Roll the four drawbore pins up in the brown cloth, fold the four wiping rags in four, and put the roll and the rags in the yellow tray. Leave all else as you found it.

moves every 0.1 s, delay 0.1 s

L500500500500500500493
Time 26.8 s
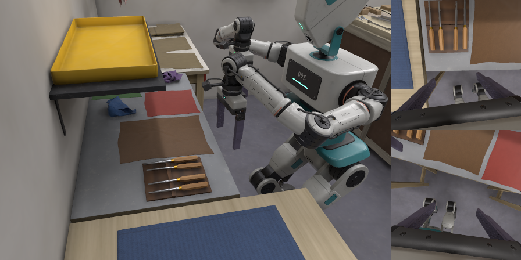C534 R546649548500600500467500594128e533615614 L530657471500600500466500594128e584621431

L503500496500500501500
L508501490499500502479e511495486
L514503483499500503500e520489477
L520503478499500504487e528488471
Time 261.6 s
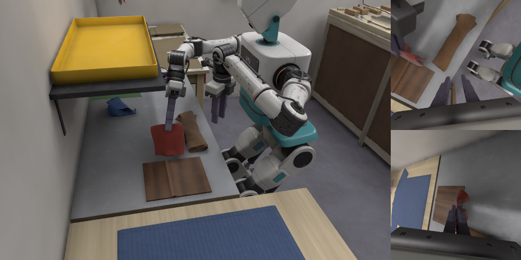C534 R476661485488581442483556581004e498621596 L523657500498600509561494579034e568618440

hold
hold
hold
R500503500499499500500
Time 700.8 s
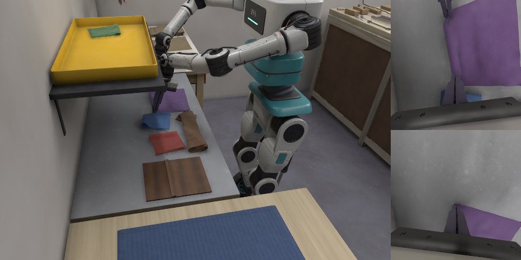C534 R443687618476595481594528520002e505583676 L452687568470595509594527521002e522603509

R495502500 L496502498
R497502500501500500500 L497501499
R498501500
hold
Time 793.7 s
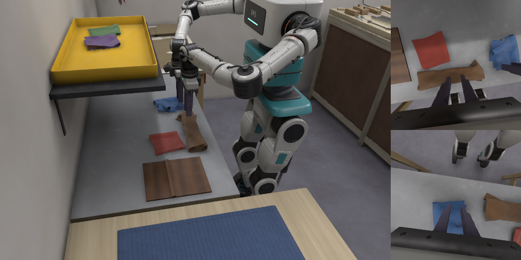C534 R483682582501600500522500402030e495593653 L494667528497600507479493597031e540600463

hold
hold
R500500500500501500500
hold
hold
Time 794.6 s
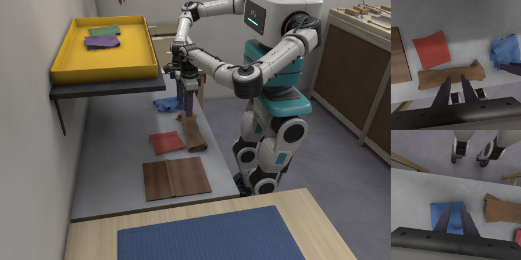C534 R483685581501600500521500402030e495594652 L494667527498600507478493597031e540600462

R501508500
R500507500
R500505500
R500504500
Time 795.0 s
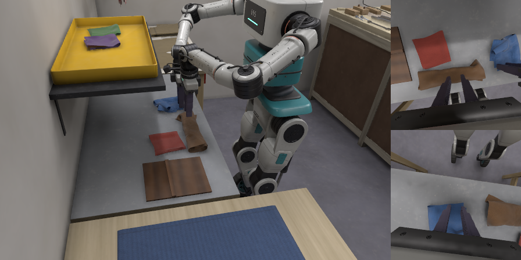C534 R484688581501600500521500402030e495596651 L494667527498600507478493597031e540600462

hold
hold
hold
R500503500500500500493
hold
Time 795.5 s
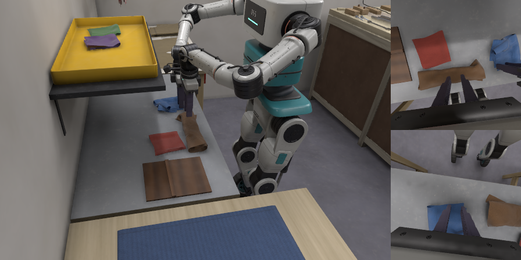C534 R484689581501600500521500402030e495597651 L494667527498600507478493597031e540600462

hold
hold
R501503501500500500495
hold
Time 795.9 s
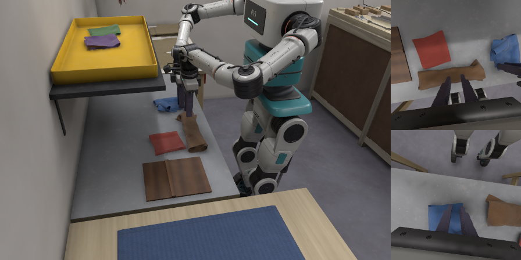C534 R483689581500600500521500402020e495597651 L494667527498600507478493597031e540600462

hold
R501503501500500499493
hold
hold
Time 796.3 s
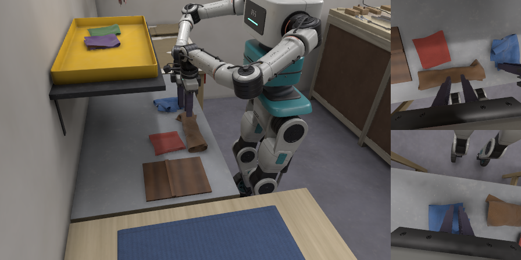C534 R483689581500600499521499402014e495597651 L494667527498600507478493597031e540600462

R500503501501500500495
hold
hold
R501503501500500499497
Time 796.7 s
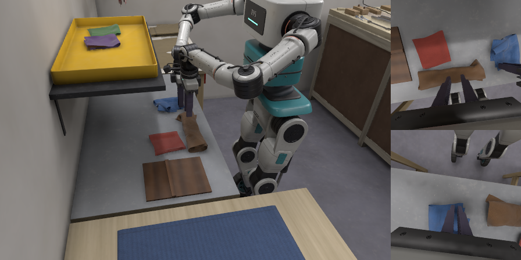C534 R483689581500600500521500402009e495597651 L494667527498600507478493597031e540600462

hold
R501503501500500500504
R501503501500500500495
hold
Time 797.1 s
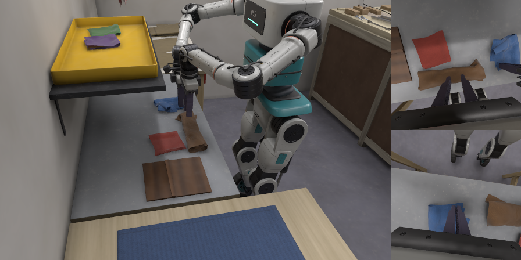C534 R483689581500600499521499402004e495597651 L494667527498600507478493597031e540600462

hold
hold
hold
hold
R500499502501500499507
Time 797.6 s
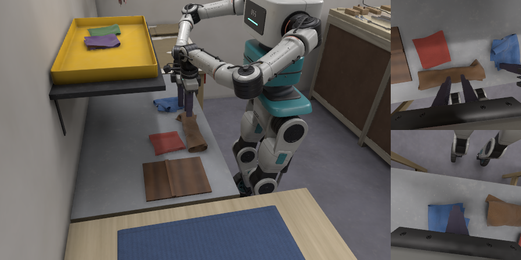C534 R483689581500600499521499402000e495597651 L494667527498600507478493597031e540600462

R500495503501500499510
R499493502
R499494502500500500526
R499497503
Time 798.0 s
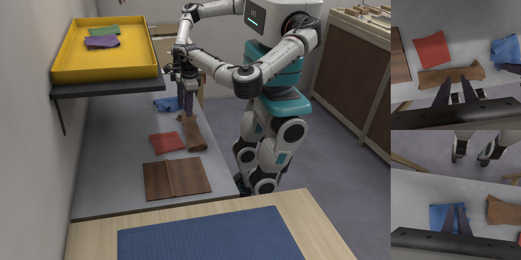C534 R483687581501600500521500402020e495596652 L494667527498600507478493597031e540600462

R498498504500500500516
R497499504
R498500504500500500508
hold
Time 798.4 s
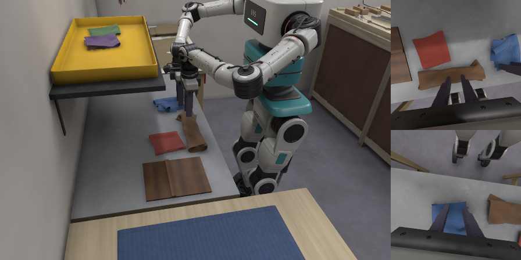C534 R482686583501600500521500402050e495595653 L494667527498600507478493597031e540600462

R499501501
R499503501
R500505500
R500508500
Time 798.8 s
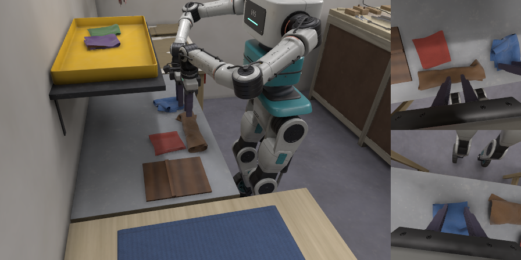C534 R482687584501600500521500402050e495595654 L494667527498600507478493597031e540600462

R500508500
R500505500
hold
hold
R501503501500500500490
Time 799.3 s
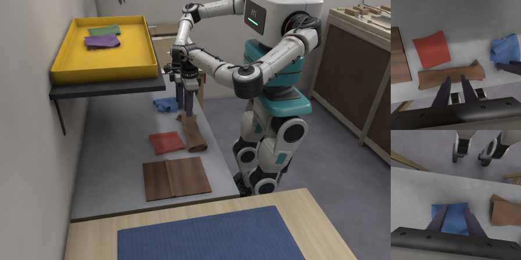C534 R482689584501600500521500402050e496596653 L494667527498600507478493597031e540600462

R501503501500500500490
R501503500500500500490
hold
R501503501500500499503
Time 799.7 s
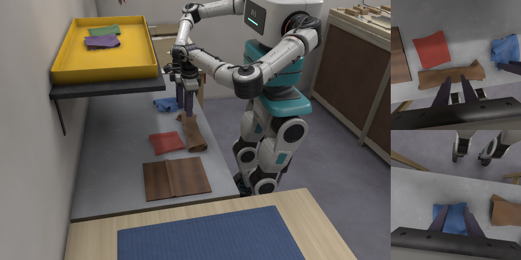C534 R482689584500600500521500402041e496596653 L494667527498600507478493597031e540600462

R501503501500500499495
hold
hold
hold
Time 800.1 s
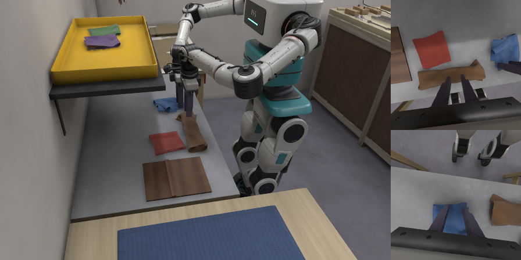C534 R482689584500600499521499402043e496596654 L494667527498600507478493597031e540600462

R501503501501500500491
hold
hold
R501503501500500499495
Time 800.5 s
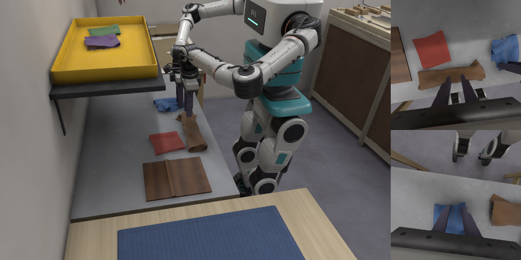C534 R482689584500600500521500402035e496596653 L494667527498600507478493597031e540600462

hold
hold
R501503501500500500492
hold
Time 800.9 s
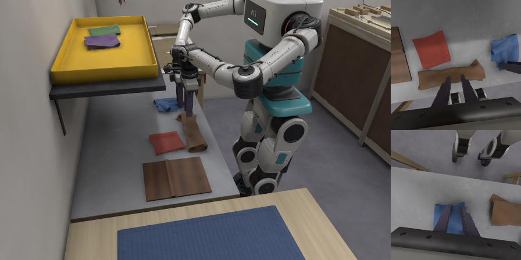C534 R482689583500600500521500402030e496596653 L494667527498600507478493597031e540600462

hold
R501503501501500499494
hold
hold
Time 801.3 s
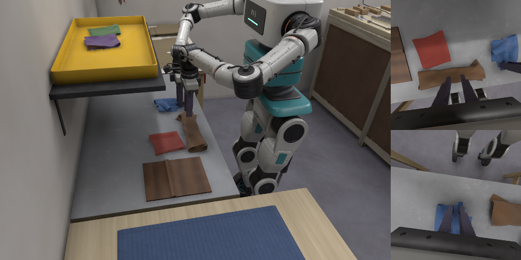C534 R482689584500600500521500402018e496596653 L494667527498600507478493597031e540600462

R500503501500500499492
hold
hold
R500503502500500500493
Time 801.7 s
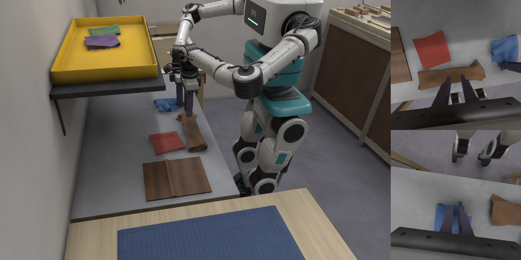C534 R482689583501600499521499402014e496596653 L494667527498600507478493597031e540600462

hold
R501503501
R501503501501500500494
R501503501501500500494
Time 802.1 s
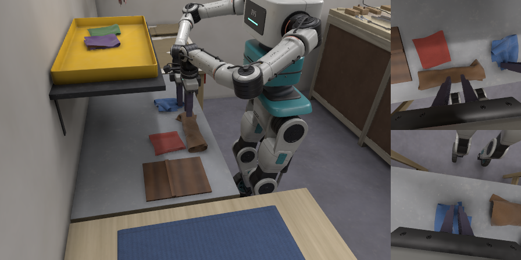C534 R482689583500600499521499402013e496596654 L494667527498600507478493597031e540600462

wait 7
R500502501
R500500502
R500498502
R500496502
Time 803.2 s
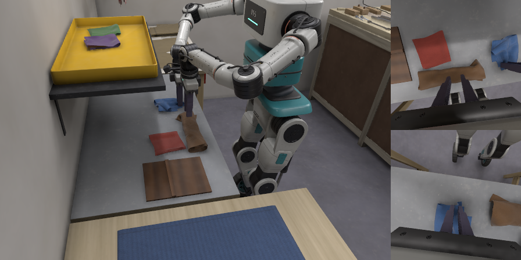C534 R482689584500600500521500402012e496596653 L494667527498600507478493597031e540600462

R500494501
R500492501e499493502
R500491502e499492502
R499490503
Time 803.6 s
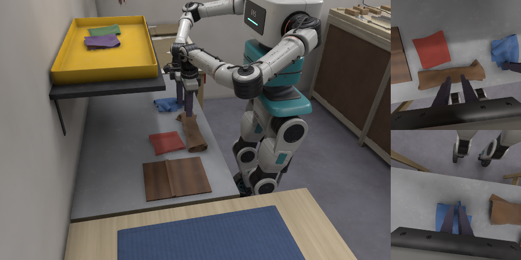C534 R482686584500600500521500402012e495595654 L494667527498600507478493597031e540600462

R499489503
R499488504
R499487504
R499489503
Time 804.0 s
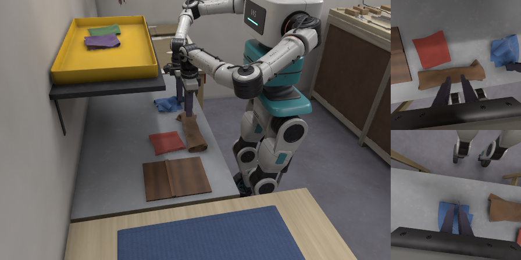C534 R482682585500600500521500402012e496592656 L494667527498600507478493597031e540600462

R500492503
R500496502
hold
hold
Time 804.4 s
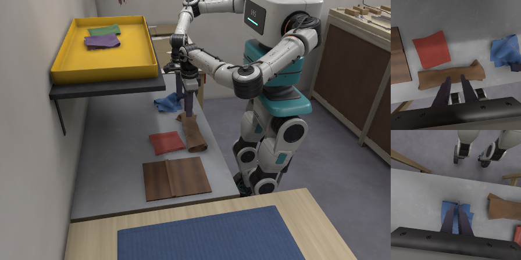C534 R482678587500600500521500402012e496590658 L494667527498600507478493597031e540600462

hold
R499496502498500499500
R497490505496500499500
R495487509494500499500
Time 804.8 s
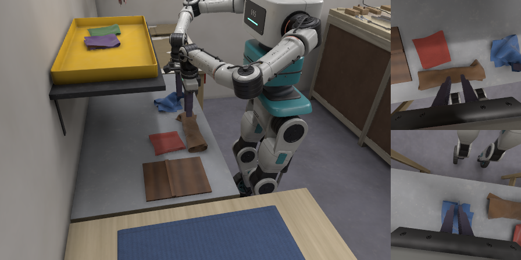C534 R481676588501600498521498402012e496590659 L494667527498600507478493597031e540600462

R494487512493500499500
R493489516493500498500
R494493518493500498500
R493499521492500498500
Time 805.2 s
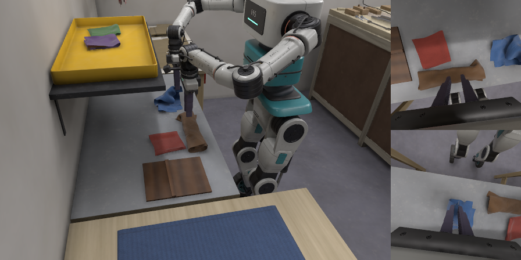C534 R478671593503599488521487403012e501588669 L494667527498600507478493597031e540600462

R492503524492500498500
R491505527491500498500
R492506527491500498500
R493508526491500498500
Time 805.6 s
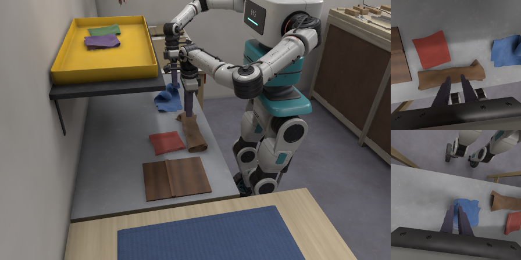C534 R475672604506597475520474406012e509588681 L494667527498600507478493597031e540600462

R494509523490500498500
R494510520489500498500
R494511518489500498500
R495513516488500498500
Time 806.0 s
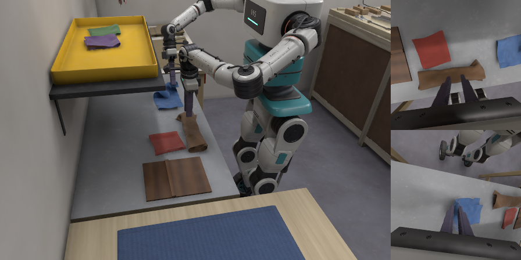C534 R473676613509592462519461410012e517590688 L494667527498600507478493597031e540600462

R496514515489500498500
R497511511491500498500
R498508507494500499500
R499505503
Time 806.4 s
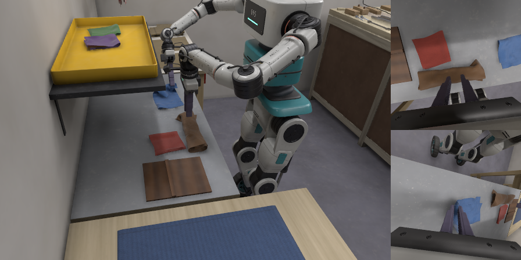C534 R471681619512584447518446418012e521593690 L494667527498600507478493597031e540600462

hold
hold
hold
hold
R500500500499500500510
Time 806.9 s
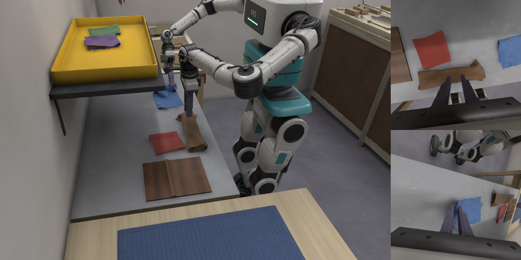C534 R470682620512583446518444419012e521594690 L494667527498600507478493597031e540600462

R500500500499500500505
R500500501
hold
R500499500501500500505
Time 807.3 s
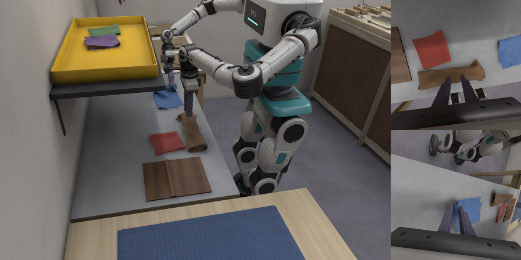C534 R470682620512583445518444419022e521594690 L494667527498600507478493597031e540600462

R500498501
R500498501500500500519
R499497502
R499496503500500500525
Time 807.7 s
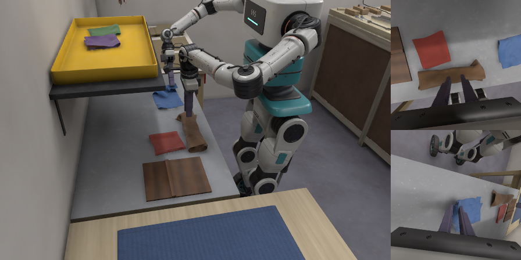C534 R470682620512583445518444419017e521594691 L494667527498600507478493597031e540600462

R499494504502500500500
R499492505504500500500
R499487507506500501500
R499483508508500502500
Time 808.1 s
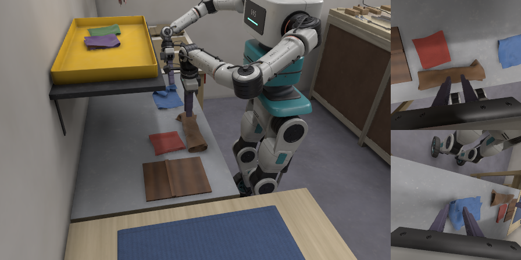C534 R470679622512584448518447417042e522592691 L494667527498600507478493597031e540600462

R499485506509500502500
R500489499509500502500
R502493486510500502500e489493493
R504496473511500502500
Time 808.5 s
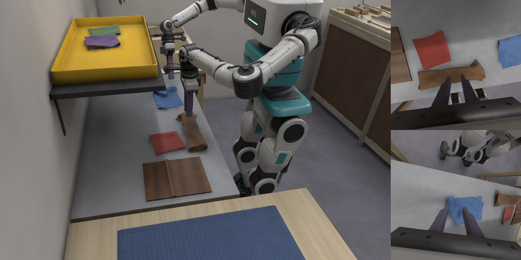C534 R470673624509591459519458411042e522588692 L494667527498600507478493597031e540600462

R505497463512500502500
R506498458512500502500
R506499458511500502500
R505501461509500502500
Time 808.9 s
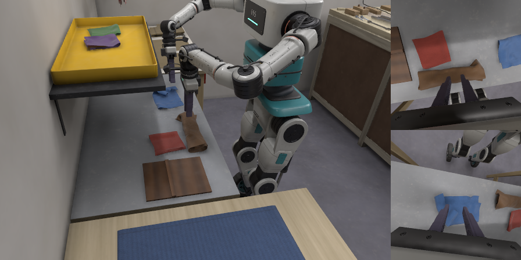C534 R472671609506597476520475405042e512587684 L494667527498600507478493597031e540600462

R504503464508500502500
R503506467507500502500e477501464
R502509468506500501500e480502464
R501512468505500501500e482505461
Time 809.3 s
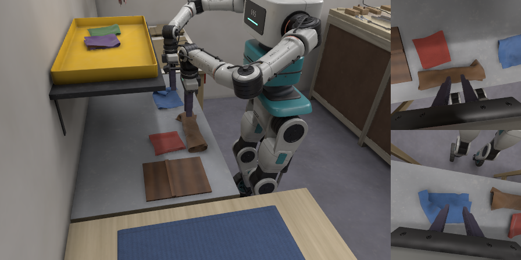C534 R474673593503599489521488403042e500588668 L494667527498600506478493597031e540600462

R500515468505500501500
R500516471505500502500
R500513479504500502500
R500509487503500501500
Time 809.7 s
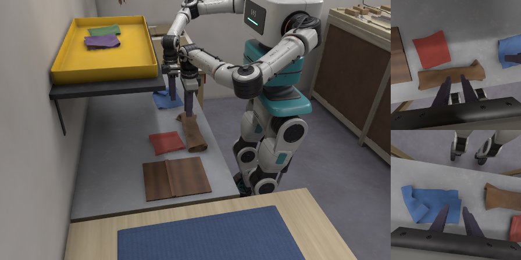C534 R474679580501600497521497402042e494591651 L494667527498600507478493597031e540600462

R500504494
R500501498
hold
hold
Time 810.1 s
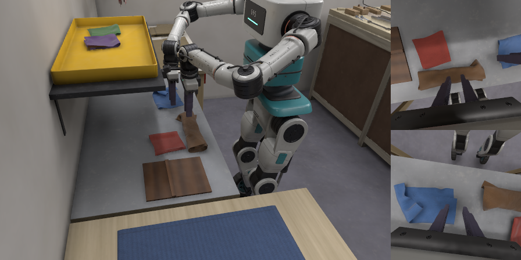C534 R474681576501600500521500402042e493593645 L494667527498600507478493597031e540600462

R500500500500496500500
R501500500500491500500
R501500500500486500500
R501500501500482500500
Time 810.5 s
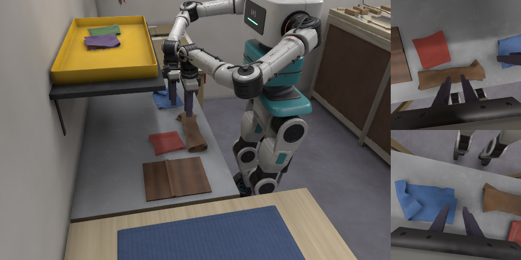C534 R474681576501600500530500405042e493593646 L494667527498600507478493597031e540600462

R502500501500481500500
R502500500500481500500
R501501500500481500500
R501501500500481500500
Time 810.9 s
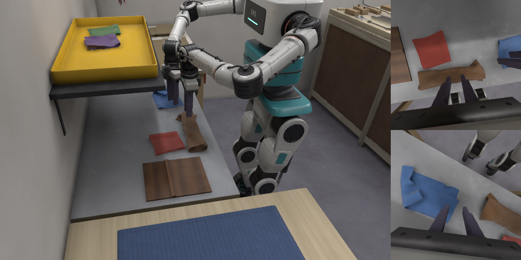C534 R475681576500600500556500417042e493592646 L494667527498600507478493597031e540600462

R501501500500482501500
R501501500500482501500
R501501501500481500500
R501501501500481500500
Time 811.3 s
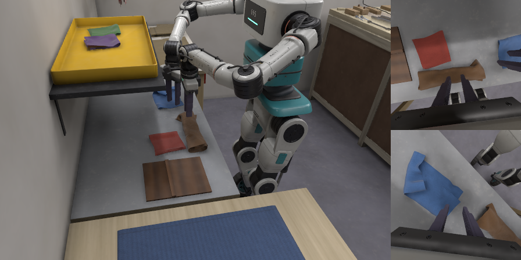C534 R475682576499600500577501436042e493592646 L494667527498600507478493597031e540600462

R500501500500481500500
R500501500500481500500
R500501499500482500500
R499501499500482500500
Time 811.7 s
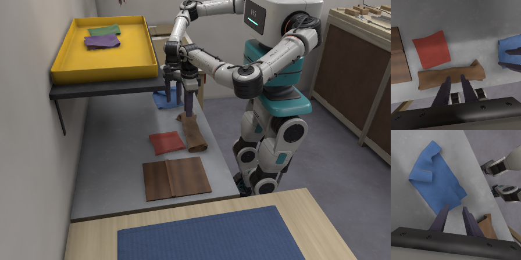C534 R475682577499600500592501461042e492591646 L494667527498600507478493597031e540600462

R499502499500482500500
R499503498500482500500
R499503498500482500500
R498503498500482501503
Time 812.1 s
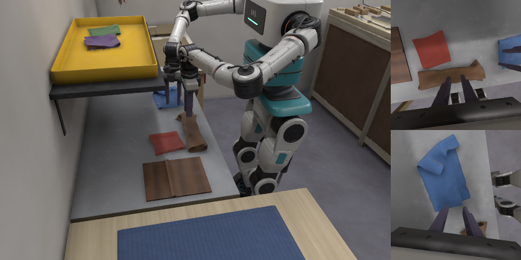C534 R475683576499600500599501488042e492591645 L494667527498600507478493597031e540600462

R498504498500482501500e498497494
R498504498500482500500
R498504498500482500500
R500505499500483500500 L500500500
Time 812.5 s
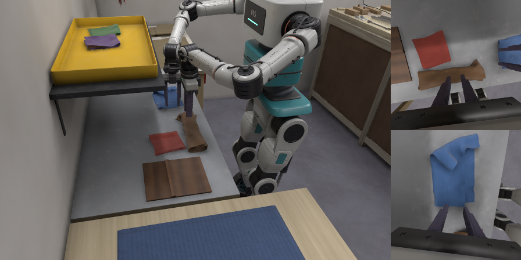C534 R474685575499600500599501516045e492591643 L494667527498600507478493597031e540600462

R500505500500486500500
R499505500500491500500
R500507500500496500500
R500508500
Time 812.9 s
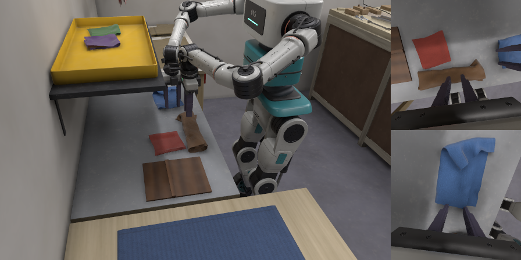C534 R474687575499600500594501534045e492592642 L494667527498600507478493597031e540600462

R500506500500500501497
R500504500500500501509
R500503500500500500500
hold
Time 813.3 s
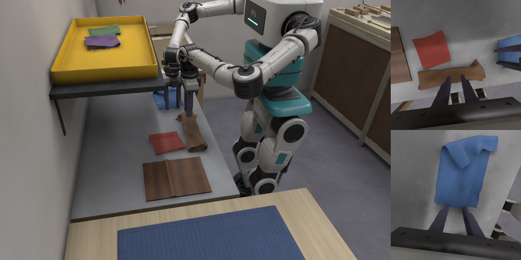C534 R474689575498600500594502534044e492593642 L494667527498600507478493597031e540600462

hold
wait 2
R500503499500500500493
R498503499500500500490
R497502499
